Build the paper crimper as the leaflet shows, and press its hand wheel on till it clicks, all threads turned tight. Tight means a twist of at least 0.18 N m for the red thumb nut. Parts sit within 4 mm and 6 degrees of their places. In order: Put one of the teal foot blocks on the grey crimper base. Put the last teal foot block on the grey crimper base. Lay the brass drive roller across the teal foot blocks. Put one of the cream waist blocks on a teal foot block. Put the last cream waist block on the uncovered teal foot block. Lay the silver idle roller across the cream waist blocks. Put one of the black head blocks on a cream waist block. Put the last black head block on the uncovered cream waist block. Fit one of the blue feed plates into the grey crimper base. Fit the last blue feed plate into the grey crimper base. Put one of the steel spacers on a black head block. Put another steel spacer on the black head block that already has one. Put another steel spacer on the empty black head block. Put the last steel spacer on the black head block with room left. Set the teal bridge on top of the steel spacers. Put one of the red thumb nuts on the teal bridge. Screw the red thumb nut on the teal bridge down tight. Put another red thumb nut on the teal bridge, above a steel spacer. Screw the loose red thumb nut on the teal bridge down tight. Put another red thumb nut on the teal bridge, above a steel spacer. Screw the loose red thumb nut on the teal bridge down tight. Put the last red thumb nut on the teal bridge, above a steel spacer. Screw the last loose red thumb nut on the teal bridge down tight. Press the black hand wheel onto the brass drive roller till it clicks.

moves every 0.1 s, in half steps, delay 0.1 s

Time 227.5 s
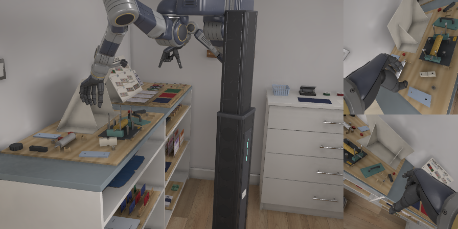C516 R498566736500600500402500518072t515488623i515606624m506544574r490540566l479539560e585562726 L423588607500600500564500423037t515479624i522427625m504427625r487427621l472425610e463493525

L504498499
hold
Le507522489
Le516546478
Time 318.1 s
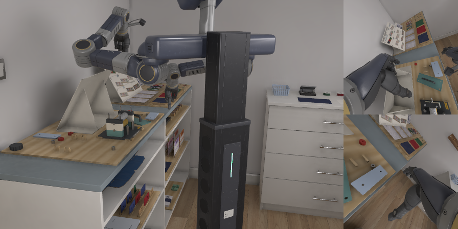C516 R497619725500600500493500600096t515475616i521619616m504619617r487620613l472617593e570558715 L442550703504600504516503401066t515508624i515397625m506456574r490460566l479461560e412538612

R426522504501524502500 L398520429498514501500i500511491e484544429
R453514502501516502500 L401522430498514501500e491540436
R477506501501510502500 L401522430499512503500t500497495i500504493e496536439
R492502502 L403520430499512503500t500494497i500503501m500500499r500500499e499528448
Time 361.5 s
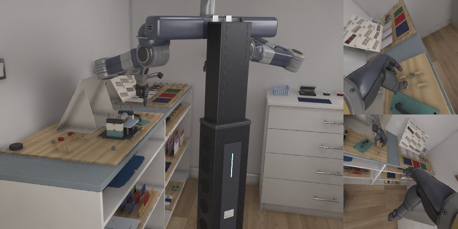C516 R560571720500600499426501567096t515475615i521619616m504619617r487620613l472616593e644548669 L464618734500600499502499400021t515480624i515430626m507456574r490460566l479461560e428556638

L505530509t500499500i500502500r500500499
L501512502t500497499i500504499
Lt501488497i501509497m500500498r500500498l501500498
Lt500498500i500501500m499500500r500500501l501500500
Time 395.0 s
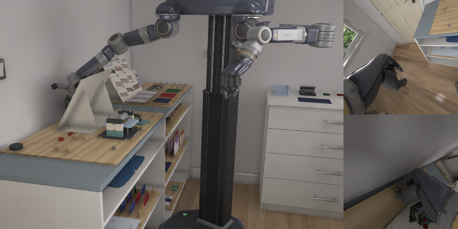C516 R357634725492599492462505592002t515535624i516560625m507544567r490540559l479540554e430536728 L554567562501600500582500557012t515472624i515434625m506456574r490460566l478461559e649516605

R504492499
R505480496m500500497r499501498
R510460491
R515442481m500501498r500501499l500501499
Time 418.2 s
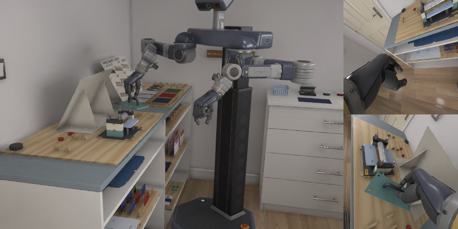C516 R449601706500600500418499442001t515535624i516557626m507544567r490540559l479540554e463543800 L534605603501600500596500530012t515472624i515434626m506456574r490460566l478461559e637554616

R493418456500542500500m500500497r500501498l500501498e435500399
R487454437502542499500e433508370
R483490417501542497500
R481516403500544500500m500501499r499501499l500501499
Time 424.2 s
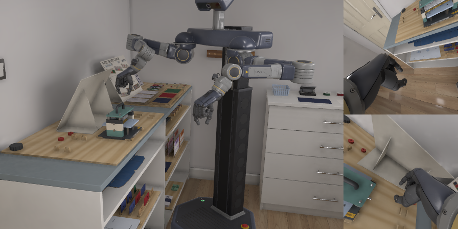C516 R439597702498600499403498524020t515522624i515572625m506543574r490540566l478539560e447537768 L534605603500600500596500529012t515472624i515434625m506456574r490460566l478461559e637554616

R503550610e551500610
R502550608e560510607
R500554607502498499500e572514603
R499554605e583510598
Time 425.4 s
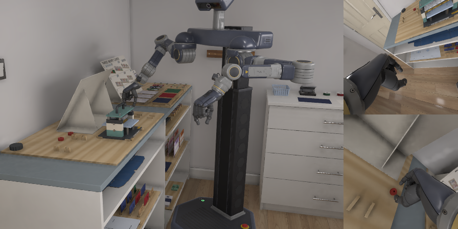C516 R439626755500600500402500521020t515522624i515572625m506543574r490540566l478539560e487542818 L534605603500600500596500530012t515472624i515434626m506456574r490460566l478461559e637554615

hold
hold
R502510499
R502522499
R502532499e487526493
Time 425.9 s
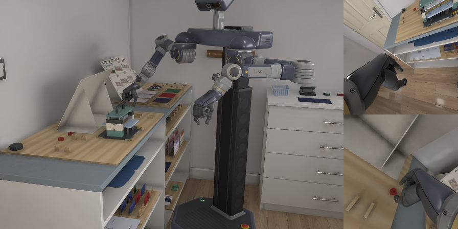C516 R439627755500600500402500522020t515522624i515572625m506543574r490540566l478539560e487543818 L534605603500600500596500529012t515472624i515434625m506456574r490460566l478461559e637554616

R502536499t501504500i500496500e487528493
R500528500500502500500t501505500i500495500
R501514502t500505500i499495500
R503504501t500504500i500495500
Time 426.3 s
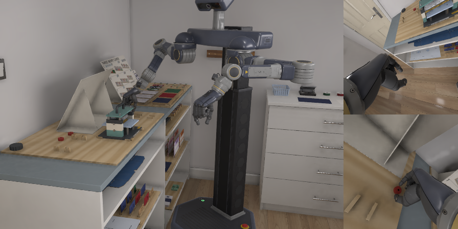C516 R439633755500600500402500522018t515524624i515570626m506543574r490540566l478539560e485549818 L534605603501600500596500529012t515472624i515434625m506456574r490460566l478461559e637554615

Rt500503500i500496500
Rt500499500i500498499
Rt500503499i500495498m500500499l501500499
Rt500508498i501491497m500500497r500500497l501500497
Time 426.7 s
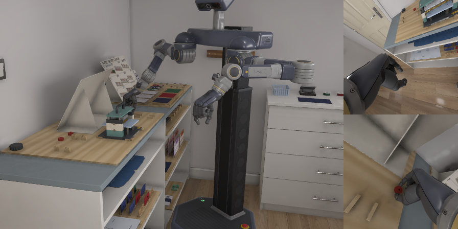C516 R439635755500600500403500523012t515527624i515565626m506543574r490540566l478539560e485550818 L534605603501600500596500529012t515472624i515434626m506456574r490460566l478461559e637554616

R501494497500498500500t501512497i502490497
R501484491500496500500m500500497r500500497l501500497
R501472470501488502500i501491498m500500497r500500497l501501497
R500462446501478502500t501510498m500500497
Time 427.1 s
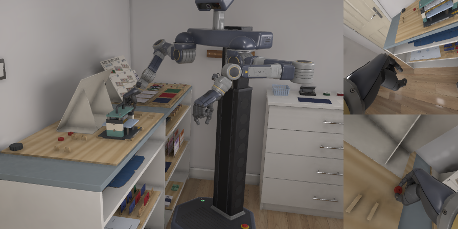C516 R439633754500600500402500521010t515528624i516564625m507543571r490540563l479539557e484549817 L534605603501600500596500529012t515472624i515434625m506456574r490460566l478461559e637554615

R499452416500468500500m500500497r500500497l500500498e445468465
R498444400500460500500m500500497r500501497l500500498e437460452
R498438392500456500500e440458447
R500436393499456498500m500500497r500501497l500501498e447456445
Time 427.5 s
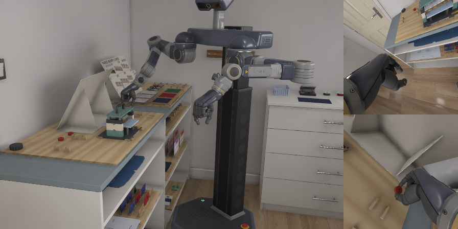C516 R438623737499600500400499498010t515529624i515564625m507543567r490540560l479540554e474543810 L534605603501600500596500530012t515472624i515434625m506456574r490460566l478461559e637554615

R500434393499456498500e453452441
R498434394498456501500e458478446
R498436394498456501500m500501498r500501499l500501499e459502450
R499442396498456501500e457528448
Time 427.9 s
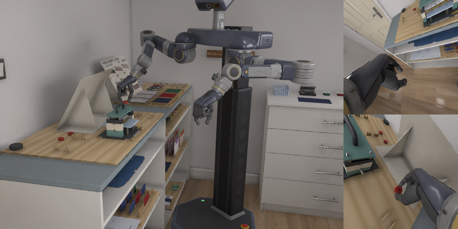C516 R438609713500600501406500465010t515529624i515564625m507543565r490541557l479541552e463534798 L534605603500600500596500529012t515472624i515434626m506456574r490460566l478461559e637554616

R498462398498458501500e456530445
R498484404498462501500m500501499r499502499
R500500418500468500500
R501510437500476500500
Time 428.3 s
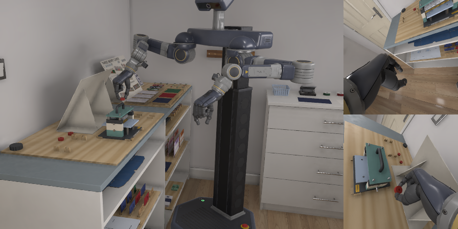C516 R437601692500600500420500440010t515529624i515564625m507545563r490542556l478541551e453539785 L534605603501600500596500529012t515472624i515434626m506456574r490460566l478461559e637554616

R501512462498484501500
R501506483498492501500
R501502496
hold
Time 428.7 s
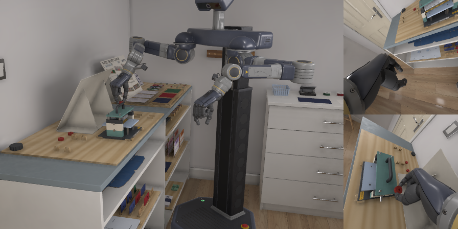C516 R437602680500600501431500428011t515529624i515564625m507545562r490543556l478542551e449541778 L534605602500600500596500529012t515472624i515434625m506456574r490460566l478461559e637554616

hold
hold
R501498502
R498498501
R498500501
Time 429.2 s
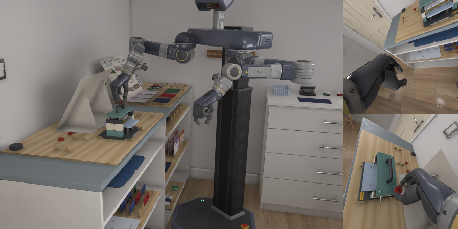C516 R437603680500600500431500428011t515529624i515564625m507545562r490543556l478542551e449542777 L534605603500600500596500529012t515472624i515434626m506456574r490460566l478461559e637554616

R501502502
R503506501
R503508501
R503510501
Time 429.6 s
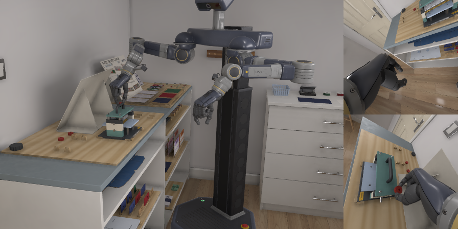C516 R437603679500600500431500428011t515529624i515564625m507545562r490543556l478542551e449542777 L534605603500600500596500529012t515472624i515434625m506456574r490460566l478461559e637554616

R501510502e499500503
R501508502
hold
hold
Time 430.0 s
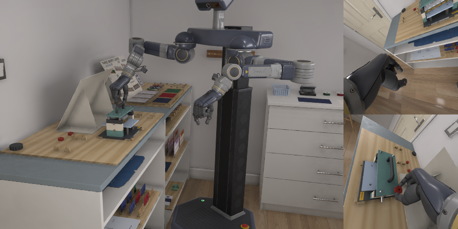C516 R437606679500600500431500428011t515529624i515564625m507545562r490543556l478542551e449543777 L534605603500600500596500529012t515472624i515434626m506456574r490460566l478461559e637554616

Rt501507498i501493498
Rt500502499i500498499
Rt500499500i500501500
Rt500498500i500502500
R504500501i500502500
R520502492t500499500
R538504486
R537502497
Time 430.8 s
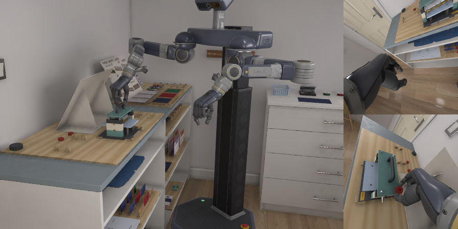C516 R438606679500600500431500428014t515526624i515567625m507545562r490543556l478542551e448543776 L534605603500600500596500529012t515472624i515434625m506456574r490460566l478461559e637554616

R521500512i500501500m500499505r500498504l500500503
R492498521m500498507r500499503l500499503
R468498527m500499508r500498507l501498506e511496528
R459500536m499500506e515492535
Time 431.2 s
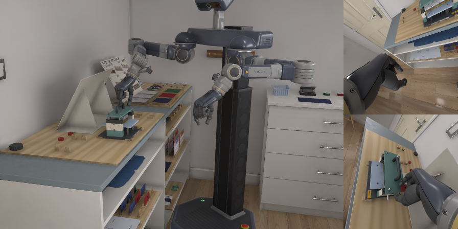C516 R443606679500600500431500428014t515526624i515567625m507544567r490542559l478541553e449544777 L534605602500600500596500529012t515472624i515434625m506456574r490460566l478461559e637554616

R452500542i498499500r500499504e516494539
R452502515i499493499r500500502l500500502e502502508
R459500475m500500501e486504469
R494498460r500500502e483500457
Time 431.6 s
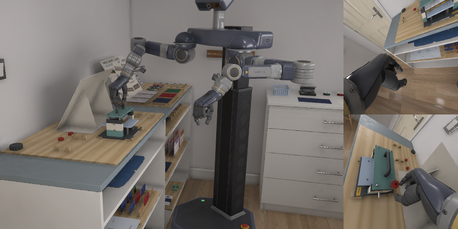C516 R433606684500600500431500428015t515526624i515569625m506544572r490541564l478539558e451543782 L534605603500600500596500529012t515472624i515434625m506456574r490460566l478461559e637554616

R529498466m500500502l501500501e487496466
R542498468t501500500
R547498469t507502501
R549498495t511507500
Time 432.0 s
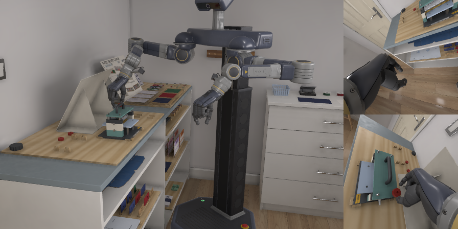C516 R435607677500600501431501428021t506520624i515568625m506543574r490541566l479539559e448543774 L534605603501600500596500529012t515472624i515434626m506456574r490460566l478461559e637554616

R542498529t506506500
R508498539t501501500e513492536
R473498534t499500500
R461500535
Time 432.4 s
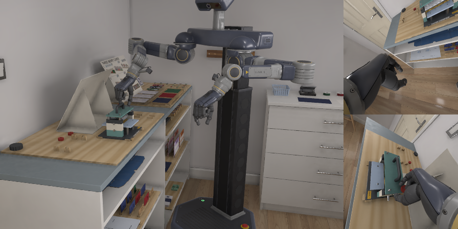C516 R442606679500600500431500428015t517526624i515568625m506543574r490541566l479539559e449543776 L534605602500600500596500530012t515472624i515434625m506456574r490460566l478461559e637554616

R454502541
R455502512i499493499
R461498474e486502469
R494498462i500499500e484496461
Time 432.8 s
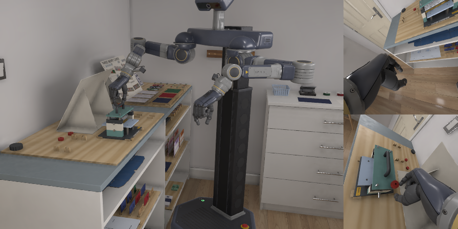C516 R435606684500600500431500428015t516526624i515569625m506544574r490541566l479539559e451543781 L534605602500600500596500529012t515472624i515434626m506456574r490460566l478461559e637554616

R530500468e488496468
R542498468
R544498467
R548498493t510506500
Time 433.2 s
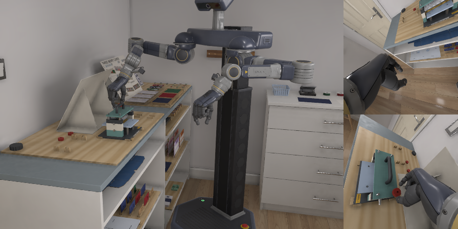C516 R435607677500600501431501428021t507520624i515568625m506544574r490541566l479539559e448543774 L534605603501600500596500529012t515472624i515434625m506456574r490460566l478461559e637554616

R542500529t506506499
R508498539t501501500e512494540
R473498535t499500500e513494536
R461500535t498499500e514494533
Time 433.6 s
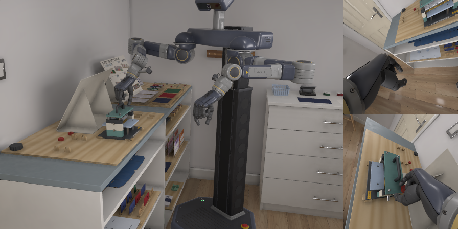C516 R442606679500600500431500428015t517526624i515568625m506544574r490541566l479539559e449543776 L534605602500600500596500530012t515472624i515434625m506456574r490460566l478461559e637554616

R456502541
R457500511t499500500i499493499
R460498473
R493500463i500499500
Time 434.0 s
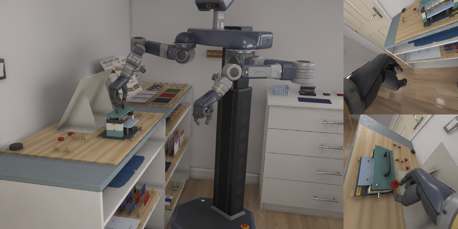C516 R433606684500600500431500428016t515525624i515569625m506544574r490541566l479539559e451542781 L534605603500600500596500529012t515472624i515434625m506456574r490460566l478461559e637554616

R528500468e488496468
R542498468e488494468
R546498467t507502500e488496462
R548498493t511507500
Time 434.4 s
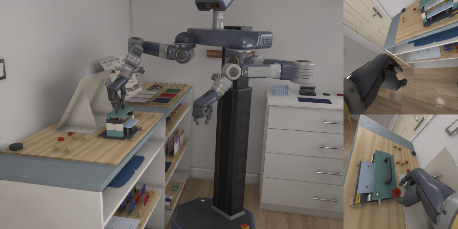C516 R435607677500600501431501428021t507519624i515568625m506544574r490541566l479539559e448542774 L534605603501600500596500529012t515472624i515434625m506456574r490460566l478461559e637554616

R542498529
R508498539t501501500
R473498535t499500500
R461500537t498499500e515496535
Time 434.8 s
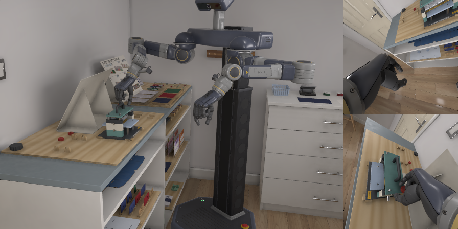C516 R443606678500600500431500428015t517526624i515568625m506544574r490541566l479539559e449542776 L534605602500600500596500530012t515472624i515434625m506456574r490460566l478461559e637554616

R459502544e517494541
R479502534t499500500i499492499e512498524
hold
R501498502i500499500
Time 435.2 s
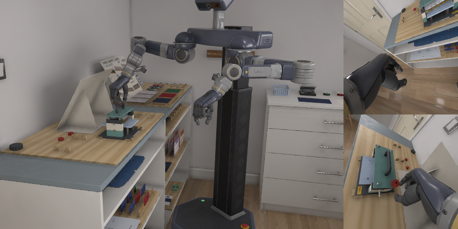C516 R436606685500600500431500428016t515525624i515570626m506544574r490541566l479539559e452542783 L534605602500600500596500529012t515472624i515434626m506456574r490460566l478461559e637554616

hold
R498498494i500501500
R481500479
R467500462
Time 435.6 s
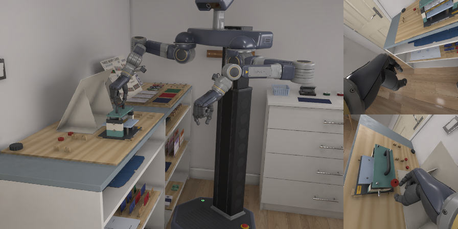C516 R435606685500600500431500428015t515525624i515568626m506544574r490541566l479539559e452542783 L534605602500600500596500529012t515472624i515434625m506456574r490460566l478461559e637554616

R493498463e484500461
R528498470e488498468
R543498470e489496464
R546498467t507502500
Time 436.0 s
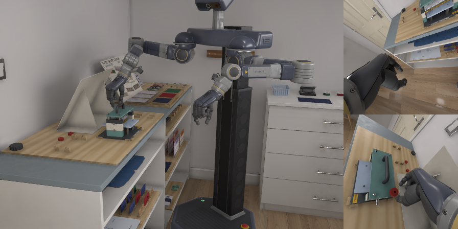C516 R433606678500600501431501428017t509524624i515568625m506544574r490541566l479539559e448542776 L534605603501600500596499529012t515472624i515434626m506456574r490460566l478461559e637554616

R548498493t511507500
R542500529t506507500
R509498541t501501500
R474498537t498500500e514492538
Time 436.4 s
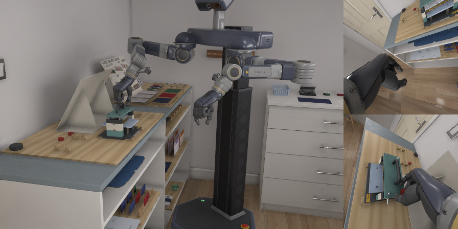C516 R443606677500600500431500428015t517526624i515568625m506544574r490541566l479539559e448542774 L534605602500600500596500530012t515472624i515434625m506456574r490460566l478461559e637554616

R461500535t498499500
R456502539
R457502509i499492499
R461498474
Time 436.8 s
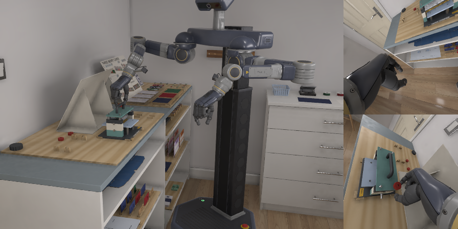C516 R436606684500600500431500428016t515526624i515571626m506544574r490541566l479539559e451541782 L534605602500600500596500530012t515472624i515434626m506456574r490460566l478461559e637554616

R494498462i500499500e484500461
R528500468e488494468
R541498469e489494464
R546498467t507502500
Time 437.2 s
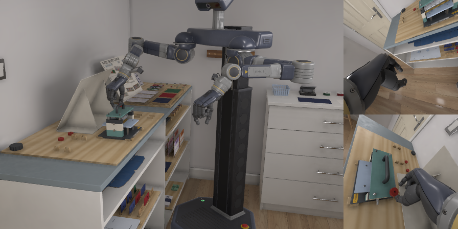C516 R433607679500600501431500428017t509524624i515568626m506544574r490541566l479539559e448542776 L534605603501600500596499529012t515472624i515434625m506456574r490460566l478461559e637554616

R550498493t511506500
R549498524t508509499
R525498532t502504500i502489499
R485498534t499500500i502488498e513496536
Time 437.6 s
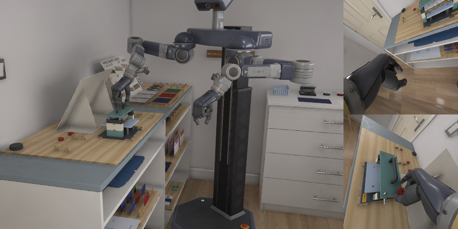C516 R441606678500600500430500428020t517525624i514576626m506544574r490541566l479539559e448542774 L533605603501600500596499529012t515472624i515434625m506456574r490460566l478461559e637554616

R465500536t497499500i500495499e515494535
R457502538i500493498
R455502512i500490498
R461498474i500495499
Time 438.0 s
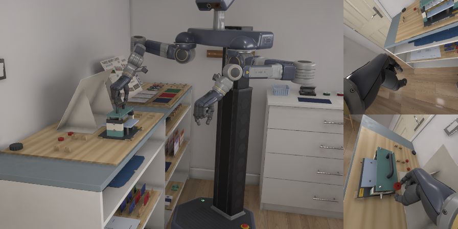C516 R436606684500600500431500428015t515526624i515569625m506544574r490541566l479539559e451541781 L534605602500600500596500530012t515472624i515434626m506456574r490460566l478461559e637554616

R494498462i499501501
R530498468i499503501e488496468
R543498470e489494466
R545498469t507502500e489498464
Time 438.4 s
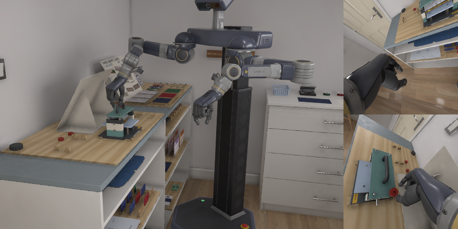C516 R433607678500600501431500428016t509524624i515567625m506544574r490541566l479539559e448542776 L534605603501600500596499529012t515472624i515434625m506456574r490460566l478461559e637554616

R548498493t511507500i500501500e497496490
R544498526t508509500
R510498539t501502500
R475498535
